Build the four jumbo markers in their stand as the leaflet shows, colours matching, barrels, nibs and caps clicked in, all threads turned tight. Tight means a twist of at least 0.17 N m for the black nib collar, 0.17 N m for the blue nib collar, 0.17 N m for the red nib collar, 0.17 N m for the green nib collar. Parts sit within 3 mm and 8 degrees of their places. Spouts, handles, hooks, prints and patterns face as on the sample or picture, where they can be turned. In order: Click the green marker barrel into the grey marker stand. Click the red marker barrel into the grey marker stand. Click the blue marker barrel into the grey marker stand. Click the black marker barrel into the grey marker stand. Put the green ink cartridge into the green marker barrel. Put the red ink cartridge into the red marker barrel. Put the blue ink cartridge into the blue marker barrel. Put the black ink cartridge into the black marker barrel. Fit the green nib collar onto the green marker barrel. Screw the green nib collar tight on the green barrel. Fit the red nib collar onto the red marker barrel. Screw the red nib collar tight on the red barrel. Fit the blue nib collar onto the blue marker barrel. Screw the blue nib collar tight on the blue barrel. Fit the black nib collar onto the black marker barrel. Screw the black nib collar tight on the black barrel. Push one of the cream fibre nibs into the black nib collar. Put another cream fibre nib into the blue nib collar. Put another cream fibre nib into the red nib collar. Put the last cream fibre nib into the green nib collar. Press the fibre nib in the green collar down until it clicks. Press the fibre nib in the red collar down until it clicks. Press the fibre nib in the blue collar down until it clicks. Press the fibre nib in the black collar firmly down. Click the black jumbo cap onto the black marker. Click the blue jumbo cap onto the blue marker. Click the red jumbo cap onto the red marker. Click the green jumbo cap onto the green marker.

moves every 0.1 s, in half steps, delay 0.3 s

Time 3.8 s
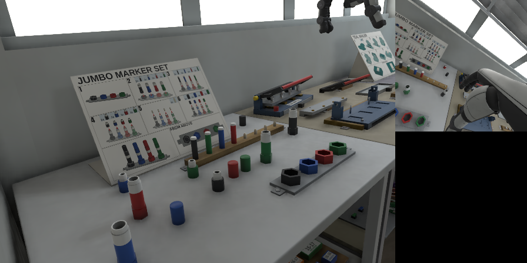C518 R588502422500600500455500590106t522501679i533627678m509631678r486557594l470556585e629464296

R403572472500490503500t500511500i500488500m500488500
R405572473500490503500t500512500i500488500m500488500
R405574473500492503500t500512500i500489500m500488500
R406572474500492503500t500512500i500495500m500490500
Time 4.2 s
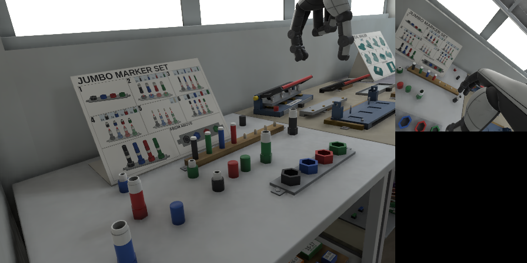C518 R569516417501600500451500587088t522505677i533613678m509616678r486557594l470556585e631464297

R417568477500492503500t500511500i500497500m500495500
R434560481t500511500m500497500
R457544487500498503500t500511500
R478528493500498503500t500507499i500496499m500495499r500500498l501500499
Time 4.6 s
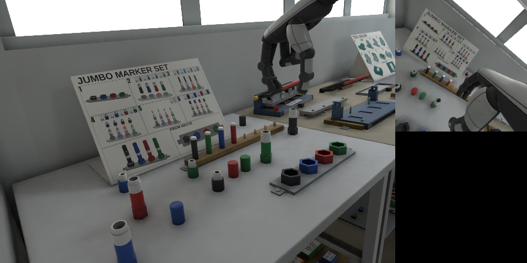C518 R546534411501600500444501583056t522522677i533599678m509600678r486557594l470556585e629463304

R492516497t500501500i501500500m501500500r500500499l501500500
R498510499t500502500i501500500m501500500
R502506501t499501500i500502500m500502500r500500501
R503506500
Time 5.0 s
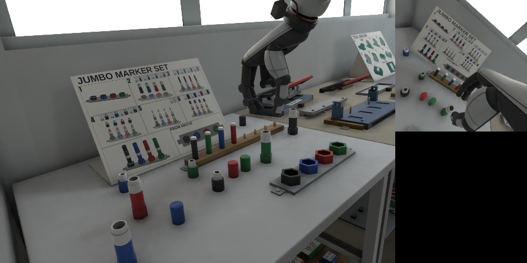C518 R537543408501600500443500582040t522534676i533596678m509596677r486557593l470556584e627463307

R503508500
R503508500
R502508501
R502506501
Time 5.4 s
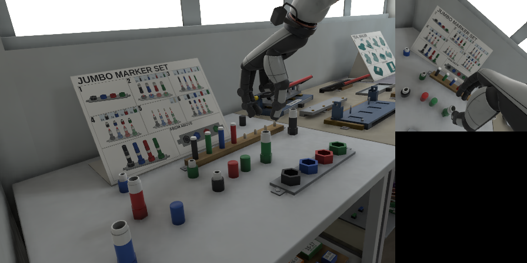C518 R537545408500600500443500582042t521535676i534598678m509598678r486557594l470556585e627463307

R501506498
R501506498
R503508500
R503508500
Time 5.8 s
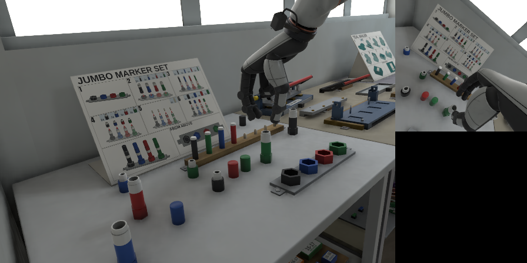C518 R537547409500600500443500582042t521535676i533598678m509598678r486557594l470556585e626463308

R503508500
R501506498
R501508498
R500506500
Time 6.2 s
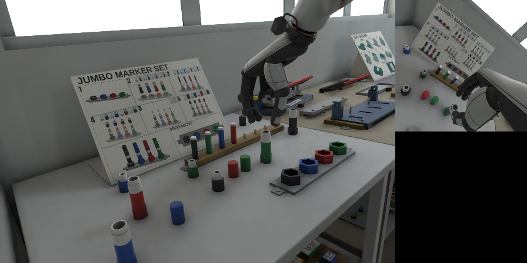C518 R537548409500600500443500582042t521535676i533598678m509598678r486557594l470556585e626463308

R502504501
hold
hold
hold
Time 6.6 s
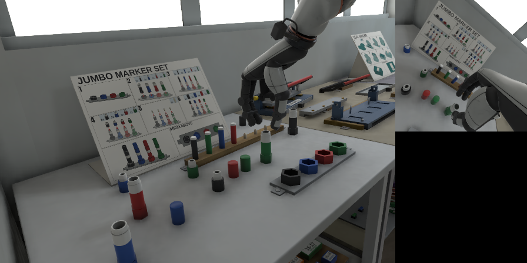C518 R537550409500600500443500582042t521535676i533598678m509598678r486557594l470556585e626463308

hold
hold
R504496498
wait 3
R504510501
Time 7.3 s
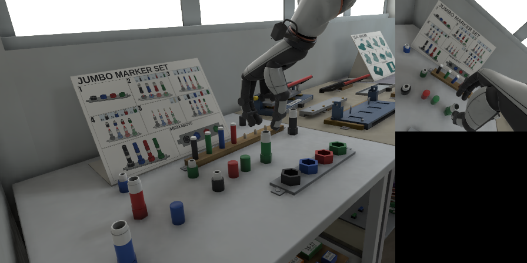C518 R537550408500600500443500582042t521535676i533598678m509598678r486557594l470556585e626463308

R507524500
R507540500
R504548501
R503542500
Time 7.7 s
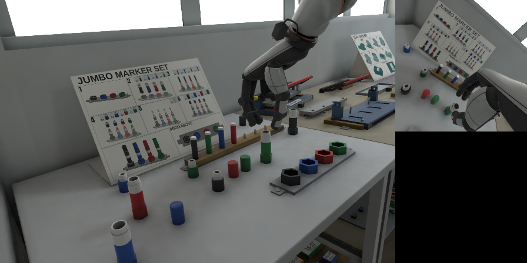C518 R538552409500600500443500582042t521535676i533598678m509598678r486557594l470556585e626463308

R503528500
R503512500
hold
R501498498
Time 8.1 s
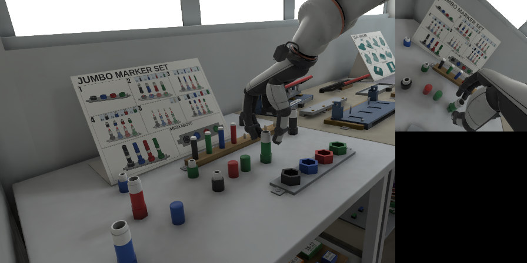C518 R538561409500600500442500582042t521535676i533598678m509598678r486557594l470556585e624463310

hold
Rt500502500i500498500m500498500
Rt500504500i500496500m500496500
Rm500496500
Rt500503500i500496500m500496500
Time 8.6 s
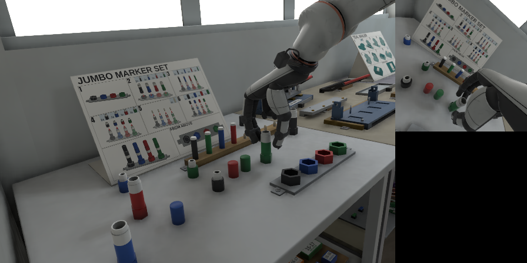C518 R538562409500600500443500582041t521535676i533597678m509597678r486557594l470556585e624463310

Rt500503500i500496500m500496500
Ri500496500m500496500
Rt500503500i500496500m500496500
Rt500503500i500496500m500496500
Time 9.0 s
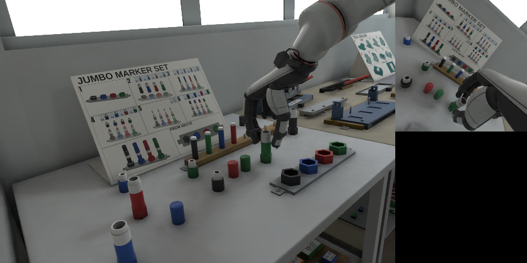C518 R538562409500600500443500582031t521540676i533592678m509592678r486557594l470556585e624463310

Rt500503500i500496500m500496500
Rt500503500i500496500m500496500
Rt500504500i500496500m500496500
Rt500499500i500496500m500501500
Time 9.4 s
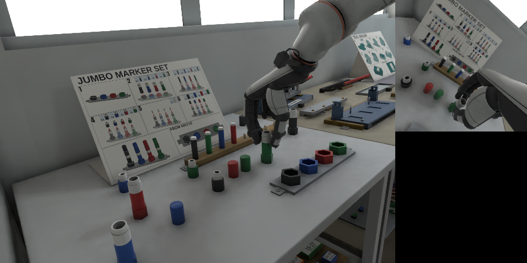C518 R538562409500600500443500582022t521543676i534587678m509587678r486557594l470556585e624463310

Ri500496500m500501500
Rt500506499i500498500m500497499r500500499
Rt501519495i499494498m500491497r500501496l500500497
Rt502520495m500491497r500500496l501500496
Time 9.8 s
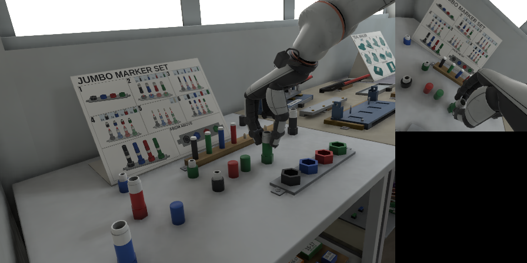C518 R538562409500600500443500582020t521543676i534582678m509586678r486557594l470556585e624463310

Rt502520494i498492497m499490496r500500496
Rt502522493i498490496m499488495r500500496l501501496
Rt502524492i498489495m499487494r500500496
Rr500501496l500501497
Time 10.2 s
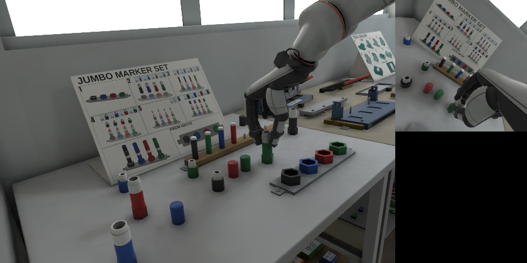C518 R538562409500600500443500582015t522547676i534582678m509585678r486557590l470556581e624463310

Rr500501496l500501497
R503496500r500501496l500501497
R503488500
R503476500r499501497l500501497
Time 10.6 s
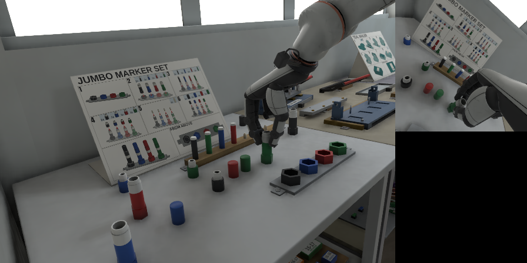C518 R538562409500600500443500582014t522547676i534582677m509584678r486557585l470557577e624463310

R507456500
R519438502500498500500r499502498l500501498
R546428505t503525491i497489496m499487494
R575430507500496500500t503527490i497488496m499486494r500502499
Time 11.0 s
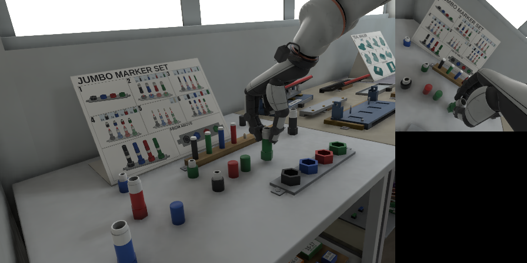C518 R539557409500600500443500582014t522547676i534582677m509584678r486558581l469559573e626463309

R600444510t503531489i497486495m500484493r500502499
R614460511498496499500t503533487i497483494m500483492
R617474511498496499500
R614482511498496499500
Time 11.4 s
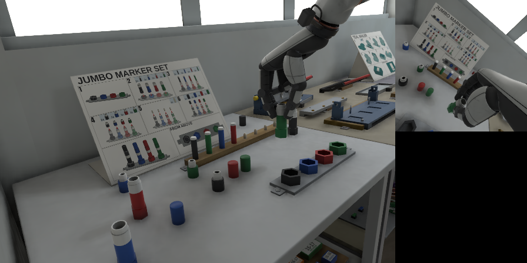C518 R551544410500600501441499581014t522548676i534582677m508584678r486560580l469559572e630463302

R596492510m499482491
R576498509498498496500
R551504506
R530508503
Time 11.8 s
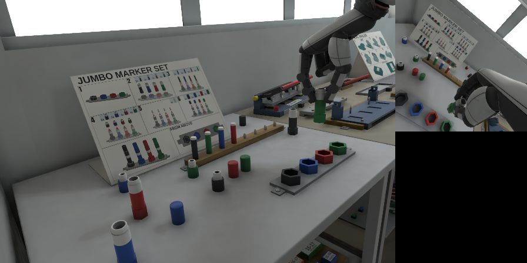C518 R577538412499600501439499579014t522548676i534582678m509584678r486561579l469559572e631465290

R512508501
hold
hold
hold
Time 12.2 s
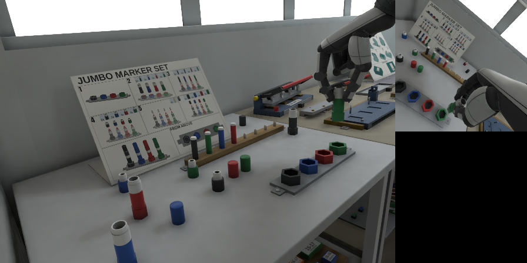C518 R585540413500600500438500578014t522548676i534582678m509584678r486561579l469559572e630465290

R501512498
R501530496502498501500
R501552488502496501500
R501562486503494500500
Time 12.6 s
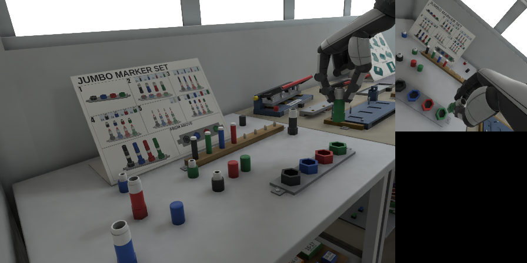C518 R585541413501600500438500579014t522548676i534582678m509584678r486561579l469559572e630465290

R500556487
R500540493
R501526498502500501500
R502518501
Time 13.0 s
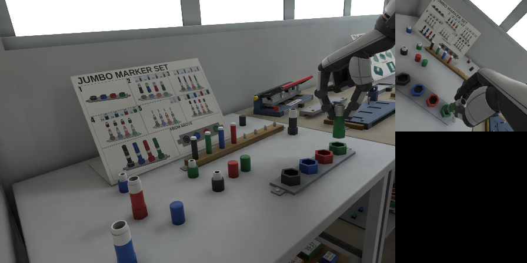C518 R585553411501600501435499576014t522548676i534582678m509584678r486561579l469559572e630465290

hold
R501502498
R501502498
hold
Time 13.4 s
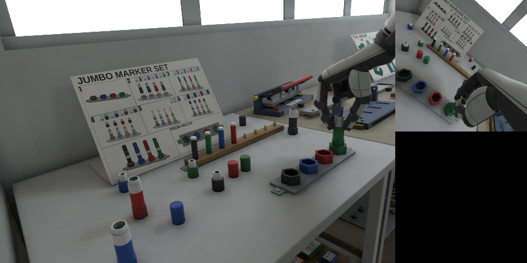C518 R585557411500600502435498576014t522548676i534582678m509584678r486561579l469559572e630464291

R501504498
R501510498
R501518498
R501526498
R501526498
